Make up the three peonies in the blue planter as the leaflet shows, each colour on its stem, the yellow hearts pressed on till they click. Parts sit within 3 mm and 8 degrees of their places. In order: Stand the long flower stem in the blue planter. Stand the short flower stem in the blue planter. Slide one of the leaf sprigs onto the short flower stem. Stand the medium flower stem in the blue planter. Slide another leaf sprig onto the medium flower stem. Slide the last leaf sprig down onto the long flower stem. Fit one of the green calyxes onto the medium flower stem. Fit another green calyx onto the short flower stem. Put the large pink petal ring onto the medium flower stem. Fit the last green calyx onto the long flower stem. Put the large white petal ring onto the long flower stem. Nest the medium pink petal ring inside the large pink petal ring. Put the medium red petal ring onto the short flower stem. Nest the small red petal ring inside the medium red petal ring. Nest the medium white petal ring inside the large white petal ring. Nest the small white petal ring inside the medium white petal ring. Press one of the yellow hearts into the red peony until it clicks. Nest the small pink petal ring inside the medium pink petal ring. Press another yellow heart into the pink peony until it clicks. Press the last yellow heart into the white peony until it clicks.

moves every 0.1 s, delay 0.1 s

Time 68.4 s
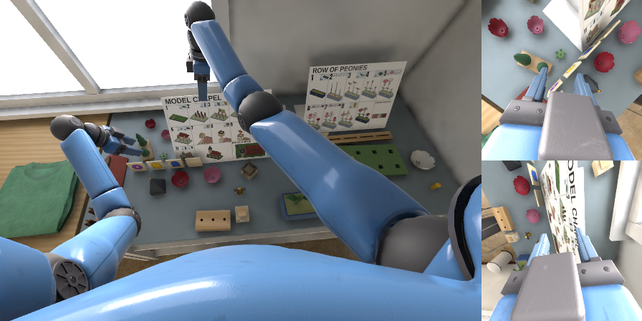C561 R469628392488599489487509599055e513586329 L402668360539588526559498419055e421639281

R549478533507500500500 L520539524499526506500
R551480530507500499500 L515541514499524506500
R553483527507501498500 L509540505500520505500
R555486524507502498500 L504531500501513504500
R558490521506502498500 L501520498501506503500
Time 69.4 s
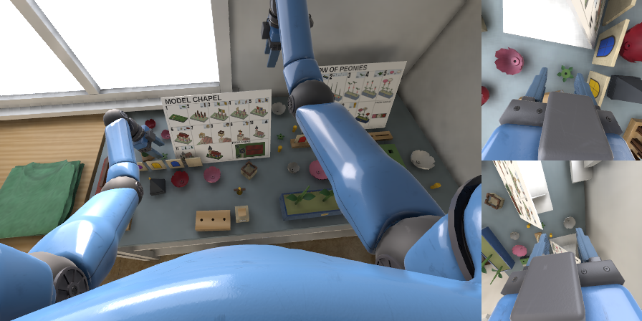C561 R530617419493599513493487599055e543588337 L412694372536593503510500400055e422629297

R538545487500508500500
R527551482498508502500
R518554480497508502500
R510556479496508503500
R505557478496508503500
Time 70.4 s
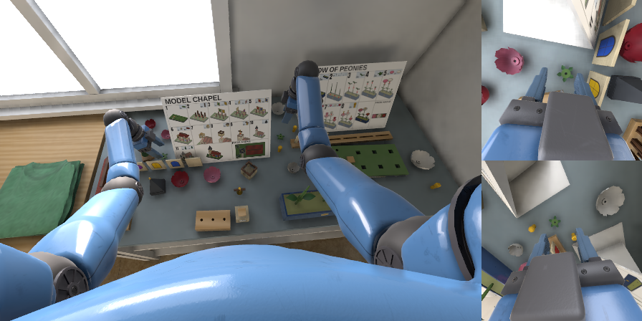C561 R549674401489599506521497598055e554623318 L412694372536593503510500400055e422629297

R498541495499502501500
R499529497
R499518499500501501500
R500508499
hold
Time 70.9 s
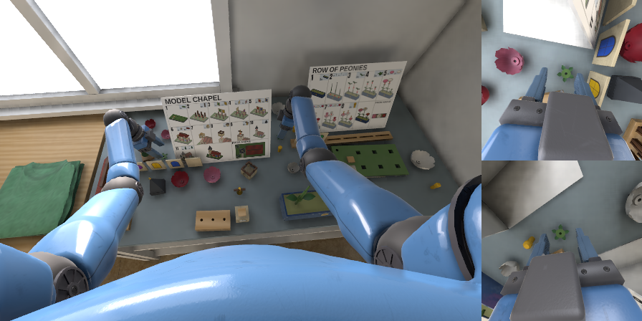C561 R548695397486599503525500597055e555624317 L412695371536593503510500400055e422629297

R500499500
hold
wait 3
L501499499
hold
hold
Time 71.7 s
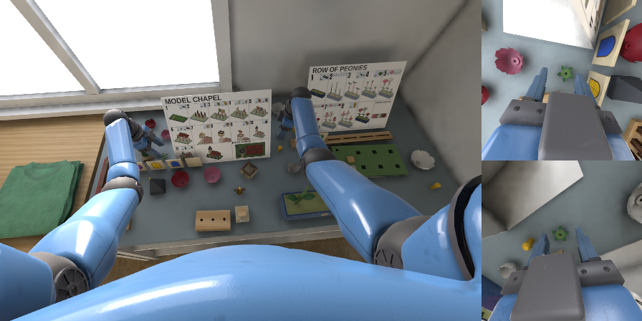C561 R548695398486599503525500597055e555624317 L412694371536593503510500400055e422630296

hold
R501504498500497500500 L501503497500504500500
R501509496500494500500 L501508494500507500500
R501513497500494500500 L501512494500508500500
R501515498500494500500 L500515495501508500500
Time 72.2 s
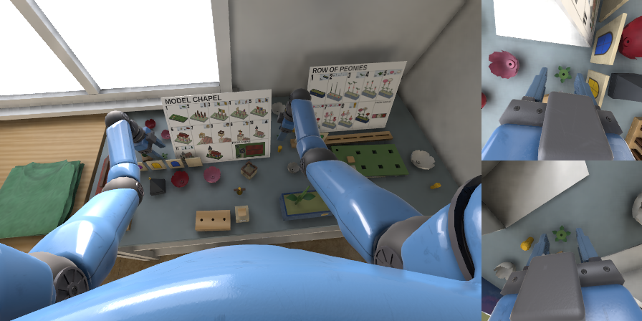C561 R548698397486599503520500598055e555624317 L413697370536593501503500400055e422630297

R501512499 L500513498
R500508499 L500510499
R500504500 L500505499
hold
hold
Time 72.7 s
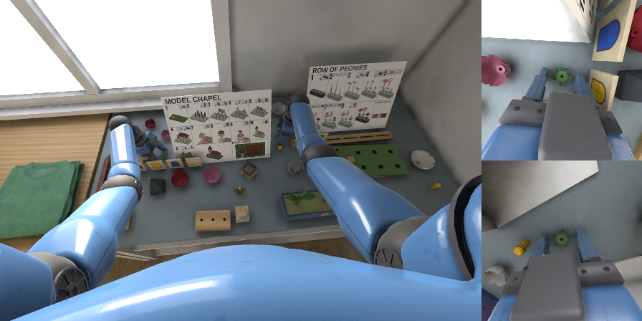C561 R549703396486599502516500599055e555622318 L413702369536593499497500400055e422629298

R500500500500500500460 L500500500500500501460
R500500500500500500460 L500500500500500501460
R500499500500500500460 L500500500500500500460
hold
R500500499500500500460 L500499500500500500460
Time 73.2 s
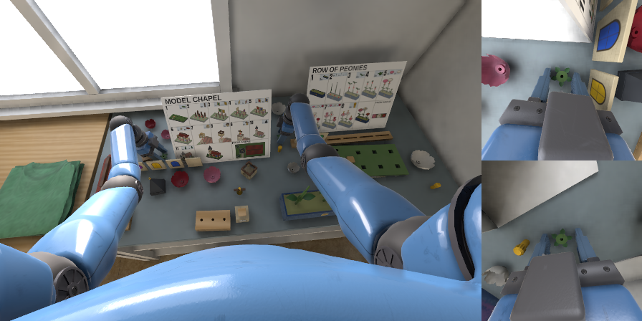C561 R549703396486599502516500599044e555622319 L413702369536593499497500400040e422629297

R500500499501500500462 L500499500500500500490
L500500500500500500490
R500500500 L500500500500500500490
hold
hold
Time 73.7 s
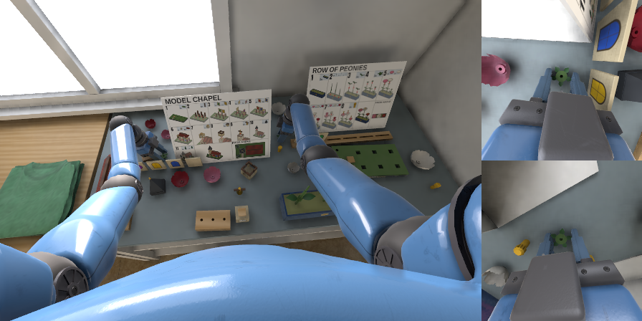C561 R549703396486599503516500599037e555623318 L413702369536593499497500400039e422629298

hold
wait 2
R500494500 L500488499
R500489500 L499475500
R500489499 L496461500501499501500
R500492499 L493451500502497502500
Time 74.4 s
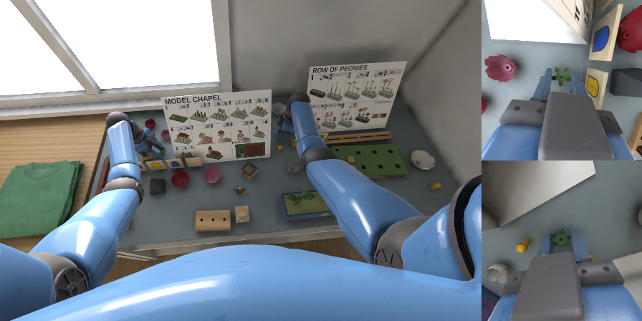C561 R549700396486599503516500599037e555624317 L412695369535594500498501400039e423630296

R500495500 L493451497503495503500
L495457495504494504500
L503471491503493504500
L514483486502491504500
L528497478500490503500
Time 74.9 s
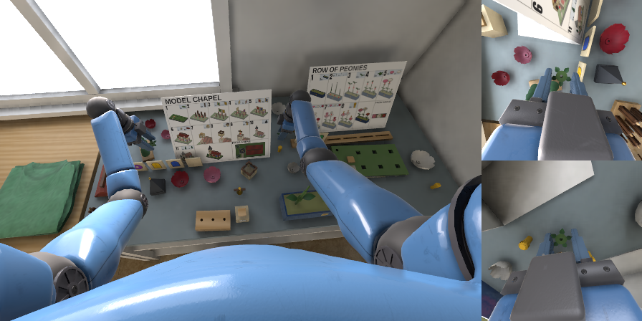C561 R549699396486599503516500599037e555624316 L411673366528596510509508401039e425635290

L539507471499491502500
L545513466498492501500
L546515463497492500500
L544514460496492499500
L542513457496493498500
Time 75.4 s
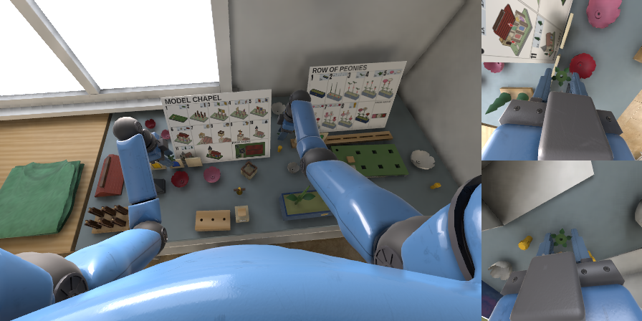C561 R548699396486599503516500599037e555624317 L433678349522597511526505404039e438647271

L539511454496494498500
L537508451496493499500
L534503449496492498500
L531497448497492497500
L527490448498491497500
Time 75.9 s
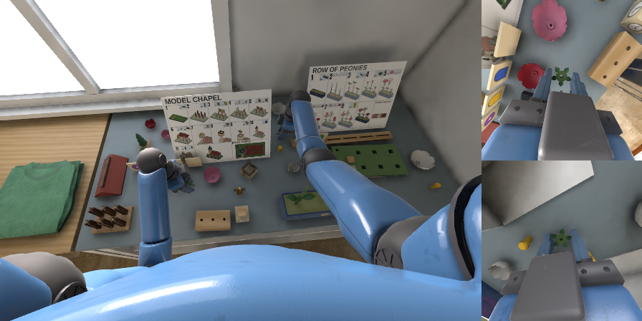C561 R548699396486599503516500599037e555624317 L453682322523597509539499408039e445652245

L523483452500491496500
L517476463503490495500
L511473475504490495500
L506479487504493496500
L502488496504496497500
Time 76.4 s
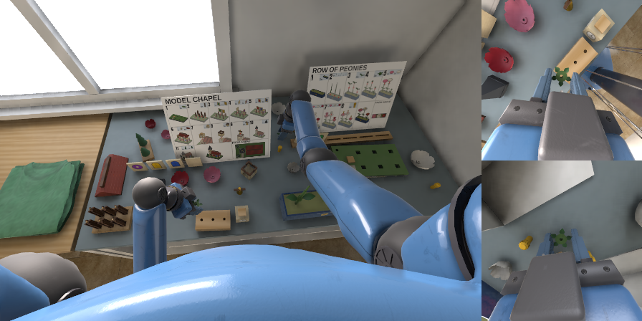C561 R548699397486599503516500599037e555624317 L463670302528594517555499417039e446650221

L500495500
hold
hold
hold
R500498499 L500498500
R500493500e500492501 L500493500e500493500
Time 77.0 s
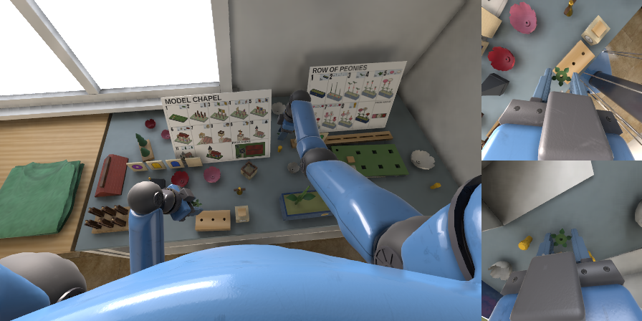C561 R548699396486599503516500599037e555624317 L463668301529593520557500418039e446649218

R500486500e500484502 L500486500e500485499
R500479500e500479501 L500480500e500480499
R500475499e500480499 L500476500e500479501
R500472499e500479499 L500472500e500479503
R500475499e500478500 L500474500e500479502
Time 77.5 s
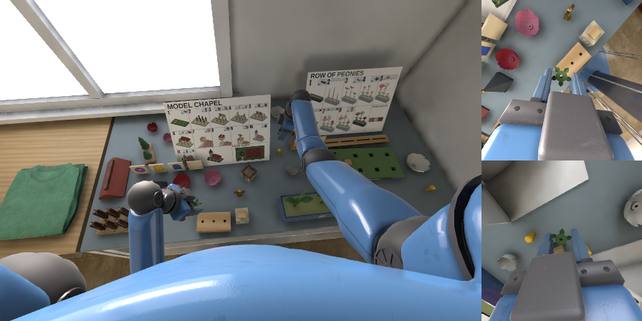C561 R548698396486599503516500599037e555625316 L463668302529593520557500418039e446649218

R500479500e500477501 L500478500e500478499
R500479500e500477501 L500479500e500478498
R500478500e500478501 L500479500e500478499
R500477500e500478501 L500478499e500479499
R500478500e500479501 L500478499e500479499
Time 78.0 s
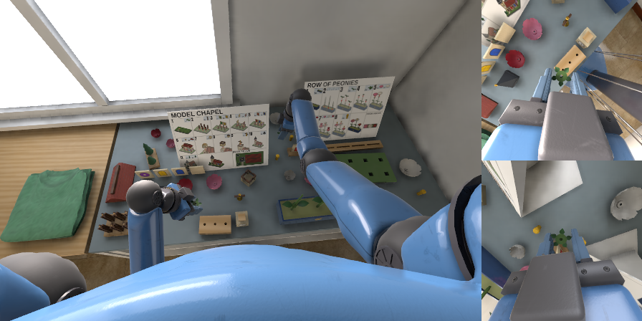C561 R548697396486599503516500599037e555625316 L463667302529593520557500418039e446649219

R500479500e500479501 L500479500e500479500
R500482499e500478501 L500482500e500479498
R501488500e500479502 L500488500e500480495
R501495500 L500495500
hold
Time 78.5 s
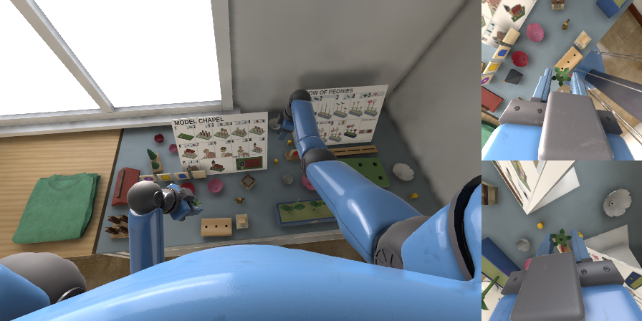C561 R549699396486599502516500599037e555624317 L463668302529593520557500418039e446649218

L500499500500499500500
hold
hold
hold
B500496500
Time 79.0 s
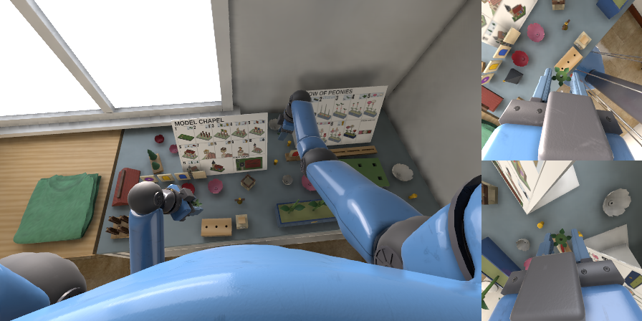C561 R549699396486599503516500599037e555624316 L463668302529593521558500418039e446649218

B500488500
B500480500
B500472500
L505499500 B500465499
R503500500 B500459499
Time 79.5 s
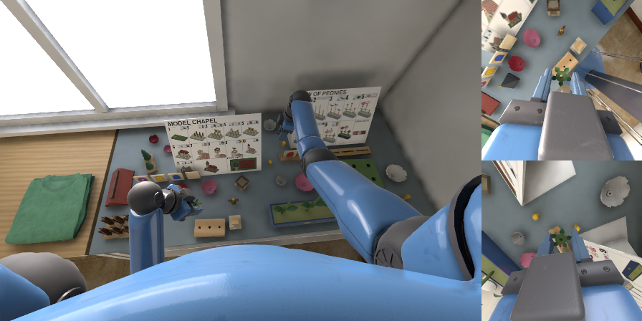C561 R549699396486599503516500599037e554624316 L464668302530593521558500418039e445649218

B501453500
B501449500
B500446499
B500444499
B501443500
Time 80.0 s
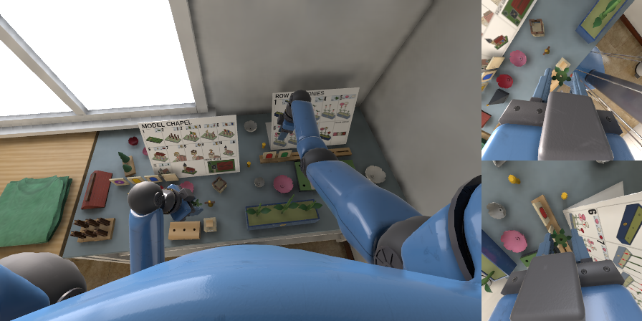C561 R549699396486599503516500599037e552625316 L464668301529593521558500418039e443649217

B501443500
B500444499
B500447499
B500451500
B500456500
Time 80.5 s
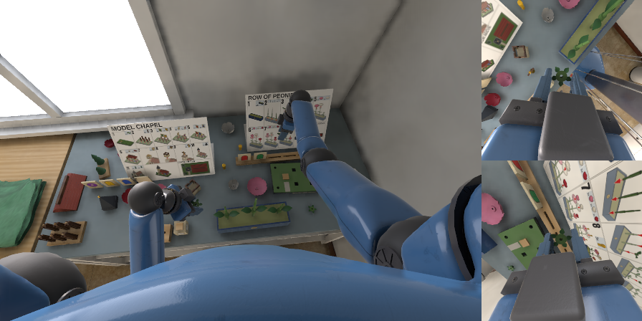C561 R548699396486599503516500599037e551625316 L463668301529593521558500418039e442649217

B500462499
B500468499
B500476500
B500484500
B500492500
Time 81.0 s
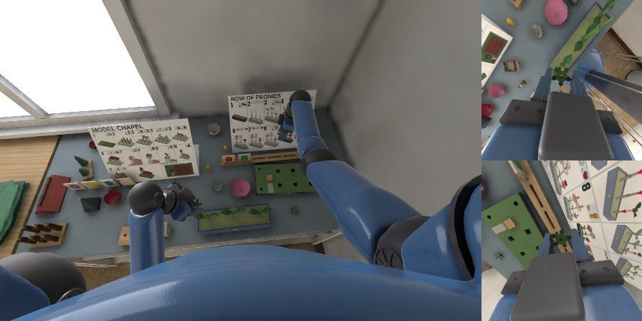C561 R548699396485599503516500599037e553625316 L463668302529594521558500418039e444649218

hold
hold
hold
hold
hold
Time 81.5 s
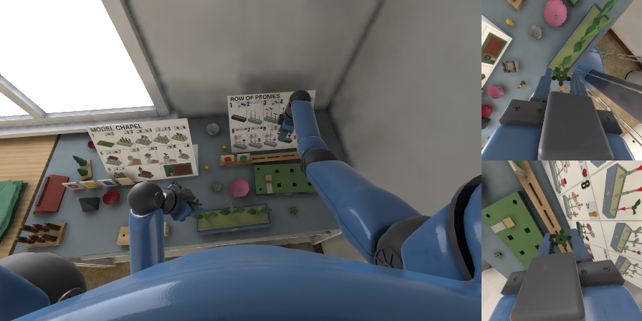C561 R549699396486599503516500599037e556625317 L464668302529593521558500418039e447649218

hold
hold
hold
hold
R496501490498504500500 L502507498
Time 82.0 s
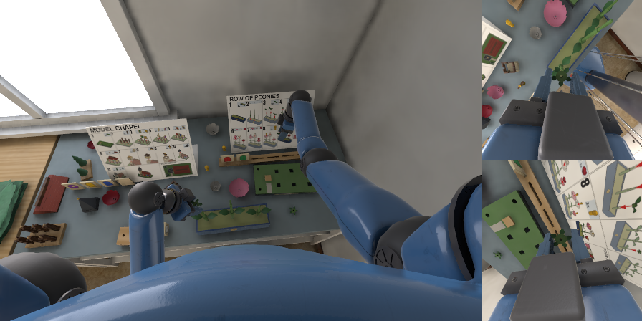C561 R549699396486599503516500599037e555625316 L463668302529593521558500418039e446649218

R493503478495510501500 L506515497
R488503463493516501500 L505516497
R482500452493520500500 L502512498
R478497445493522498500 L500510498
R477493443494522497500 L499508499
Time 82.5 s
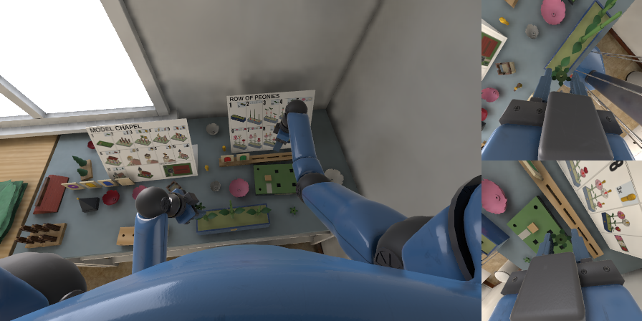C561 R542699378486599497542509591037e552636303 L465675301529593520558500418039e445648214

R476490444496521496500 L499504500
R477488444498520496500
R478486445500518496500
R479485445501517497500
R480483445502515498500
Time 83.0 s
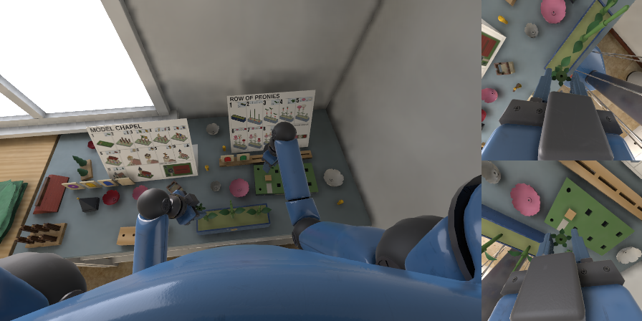C561 R530693348492600499573507568037e549649274 L465677301529593521558500418039e445647213

R482481446503514498500
R484480446504513499500
R486481447505511500500
R489484454504509501500 L500500500
R492487462504506502500
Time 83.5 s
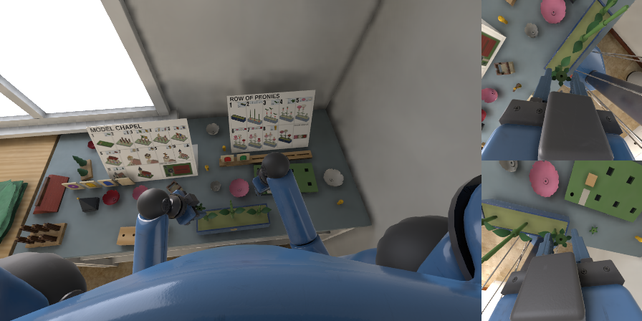C561 R521682318495599509588500548037e555652248 L465677301529593521558500418039e445647213

R495493474503504502500
R497498484
R498500493
R499500499500500500500
hold
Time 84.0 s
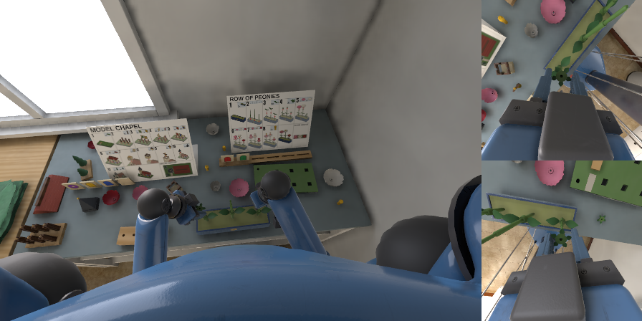C561 R519679308494599512590500544037e562651237 L465677301529593521558500418039e445647213

hold
R500507499 L500506499
R500514499 L500513500
R500515500 L500515500
R500514500 L500514500
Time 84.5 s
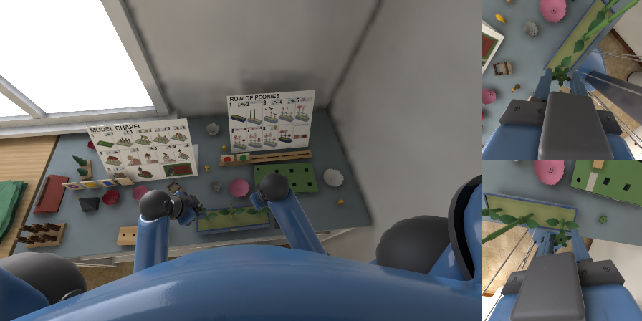C561 R519684308494599512590500544037e563650236 L465681301529593520558500418039e445647212

R500511500 L500511500
R500508500 L500508500500500500513
R500507500 L500505499
R500506500
R500503500
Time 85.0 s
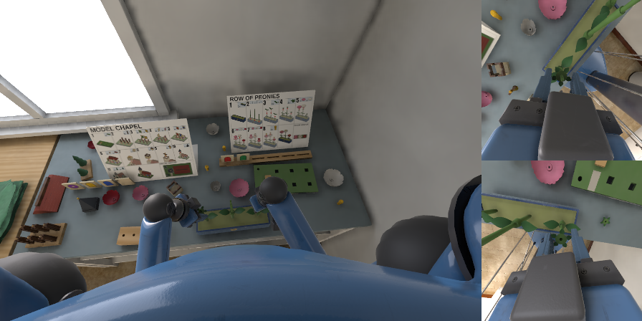C561 R519689308494599512590500544037e564650235 L465685301529593520558500418042e445647210

hold
hold
hold
hold
L500497500
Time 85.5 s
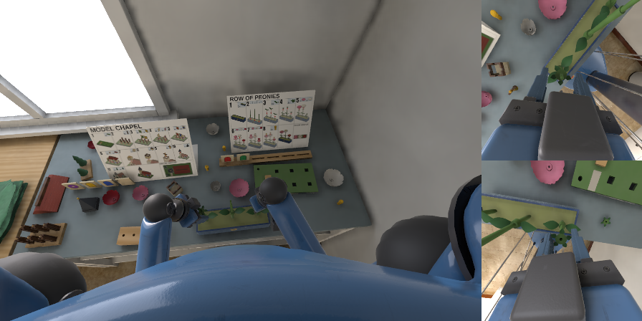C561 R519689308494599512590500544037e564650234 L465685300529593521558500418052e445647210

L500488500
L501480501500500500470
L503479502499500500500
L506483505497501499500
L514494515493503497500
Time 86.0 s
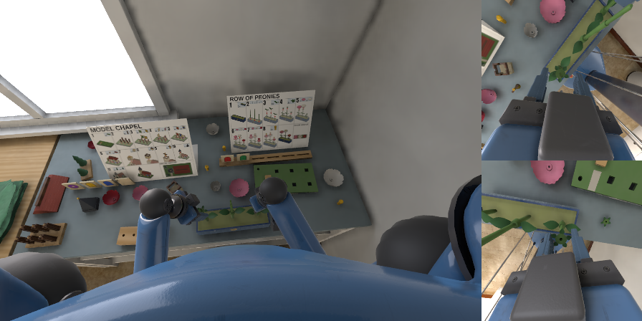C561 R519689308494599513590500544037e564650235 L466678301529594520558499418052e444647213

L523506526490505496500
L529515537490507495500
L530522545492507494500
L528526548495505493500
L527528548497504493500
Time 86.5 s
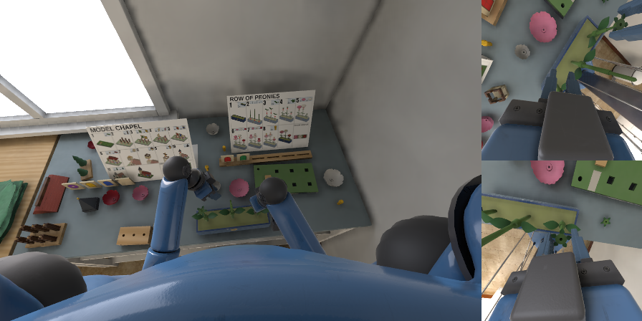C561 R519689308494599513590500544037e564650234 L480684319539592501548481414022e446652239

L525530548499503493500
L522533548501502493500
L518537547502500493500
L515539545503499494500
L510538537505498496500
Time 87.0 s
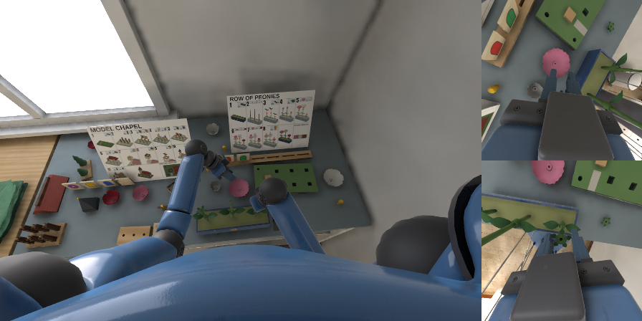C561 R519689308494599513590500544037e564650235 L492703346551586498541474413022e450649266

L505534527505497497500
L502527515504498499500
L500518506503499500500
L499509501
L499503500
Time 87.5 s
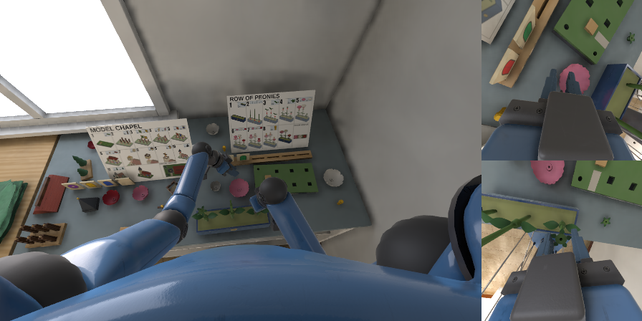C561 R519689308494599512590500544037e564650234 L495717356554584504542477412022e452644278

hold
hold
R500505500 L501509497
R500511500 L503517495
R500512499 L503520494
R500511500 L503520494
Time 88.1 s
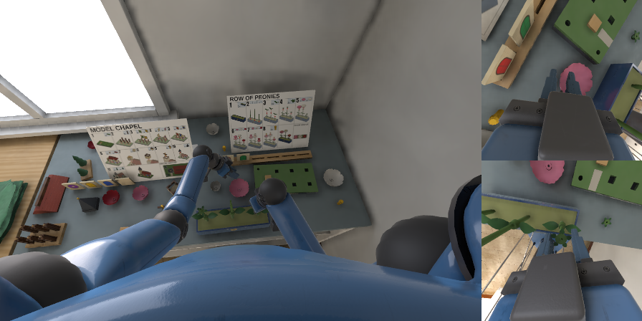C561 R519692308494599512590500544037e564650234 L495721355554584504543477412022e452644279

R500509500 L502517495
R500507500500500500515 L501512497500500500478
hold
L500501499
hold
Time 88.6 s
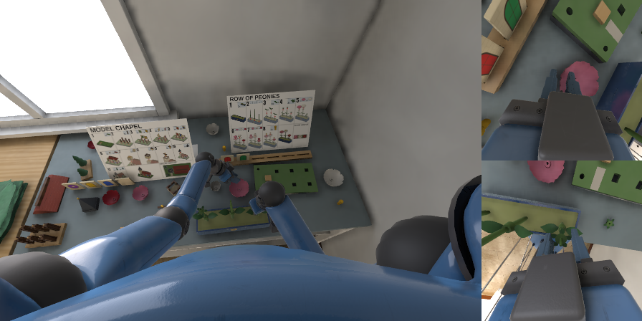C561 R519696308494599512590500544037e564650233 L496729353554584504542477412022e453643281

hold
L500500500
R500500500
hold
hold
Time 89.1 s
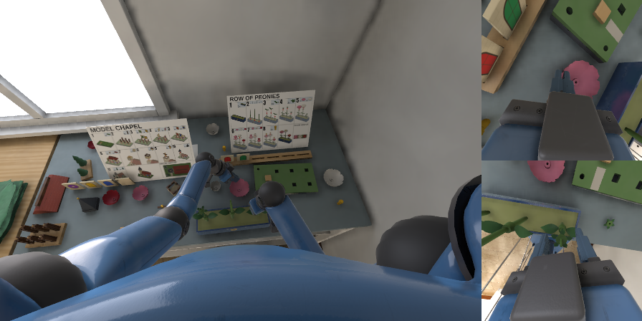C561 R519696308494599512590500544052e564650233 L496729353553584504542477412004e453643280

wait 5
R500498500
R500490500
R501480500501500500503
R503474499501501500500
R508473498501502499500
R519478498504505497500
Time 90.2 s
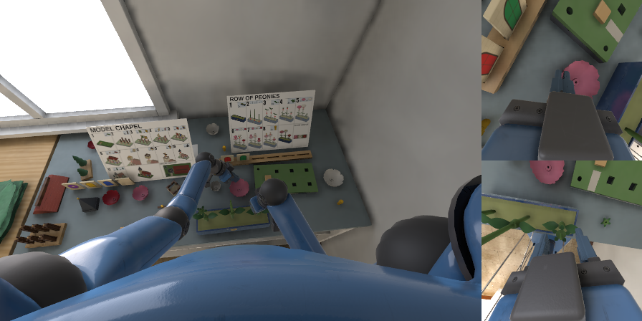C561 R520689308494599513590500543054e564650234 L496729353553584504542477412004e453643280

R530487498507510495500
R538498502509515495500
R542508507512519496500
R542517511513521497500
R539525513513521498500
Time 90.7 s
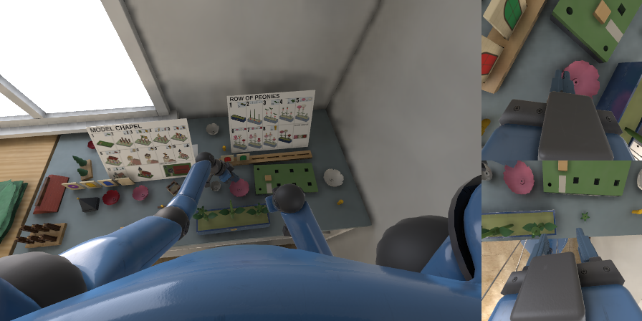C561 R536684309505596527597489521055e567646223 L496729353554584504542477412004e453643281

R535533514514522500500
R533539514514522501500
R530544511514520503500
R526546509513519504500
R520542505511515504500
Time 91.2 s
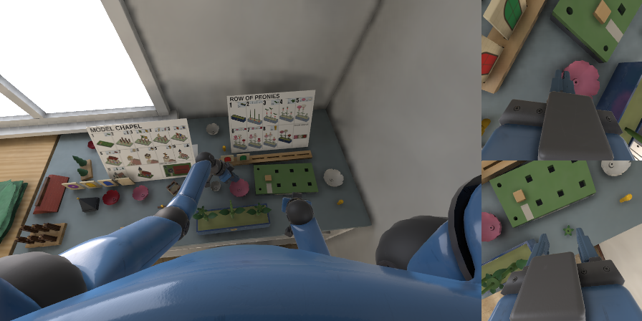C561 R556703316519587545597490478055e562643212 L496729353553584504542477412004e453643280

R514536503508511504500
R508526501505507503500
R504517500503504502500
R501508499
hold
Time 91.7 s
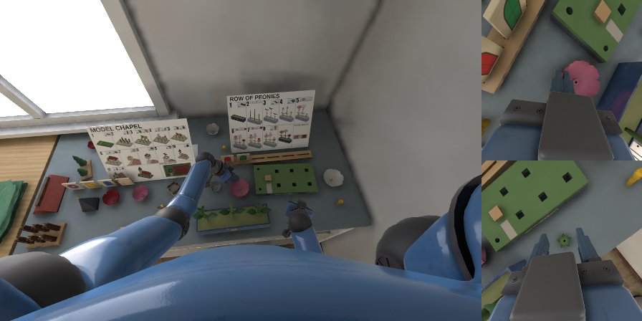C561 R563720318523582552591500459055e558643213 L496729353553584504542477412004e453643280

R500500500
hold
R500502501 L500498500
R500510502500499500500 L500492500
R501518503500498500500 L500486500
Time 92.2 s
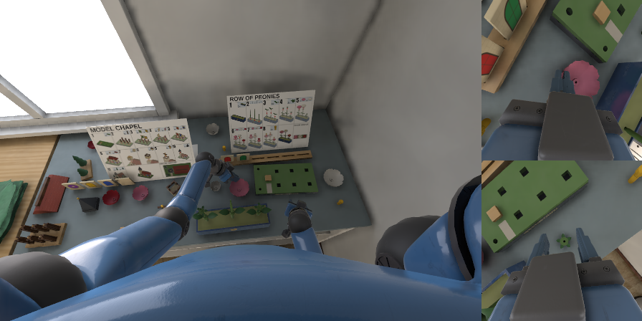C561 R563721318523582553591500459055e558644213 L496729353553584504542477412004e453643280

R501522502500498500500 L500483504502500500500
R500522502 L498482508502501501500
R500519500500499500500 L494478514502504502500
R500514500500499500460 L491472521503507502500
R500507500500500500460 L490472519501507502500
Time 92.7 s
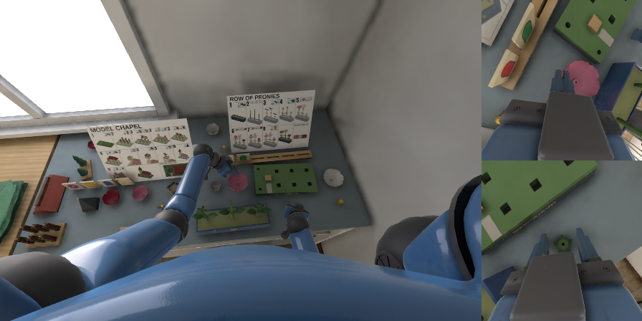C561 R563733319522582553593500462055e556646218 L494718358552585505539481410004e452644279

R500502500500500500460 L491475515499506502500
L494482510498504501500
L496488506499502500500
R500500499500500500460 L498494503
hold
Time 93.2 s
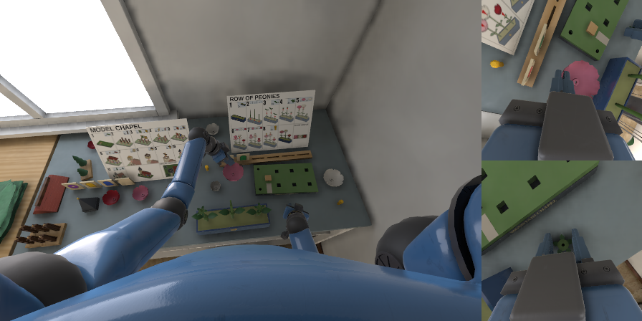C561 R563734319521582553593500462039e556646218 L491707364550586500532481407004e451640286

hold
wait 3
R500491500
R499483500
R495479500500498500500
R488476501501496500500
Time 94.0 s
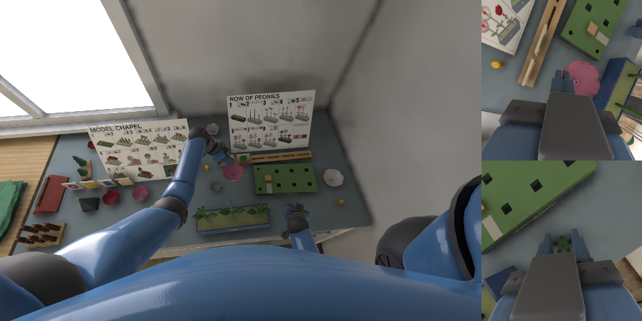C561 R563730319521582553593500462039e556645217 L491707364551586500532481407004e451640286

R478467501501493500500
R470458503501490500500
R465454505501489500500
R462453506502488501500
R460453507501487501500
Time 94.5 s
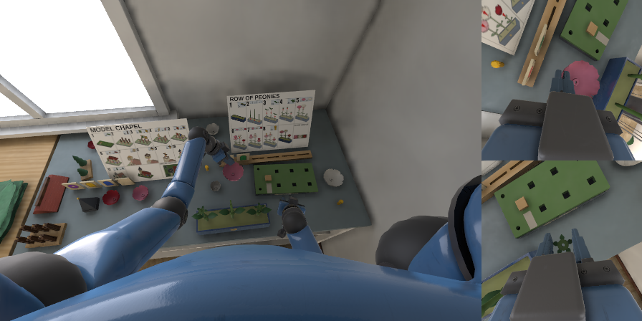C561 R550711320514581557597501476039e566643213 L491707364551586500532481407004e451640287

R459454507500487501500
R456455507500486501500
R455457507499486501500
R454458507498485501500
R453458507498484501500
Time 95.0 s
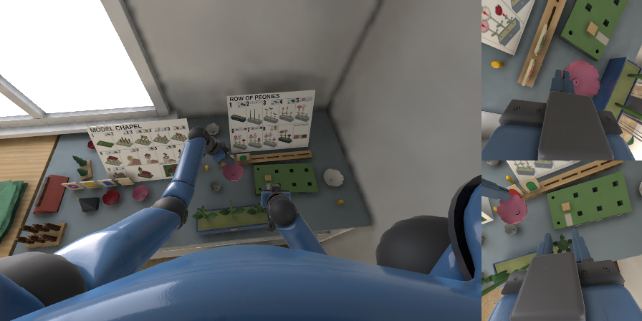C561 R527685323498581559600502501039e572645222 L491707364551586500532481407004e451640286

R452458507499482500500
R453459506499481500500
R454459506499480500500
R456459506500480499500
R462463506501482499500
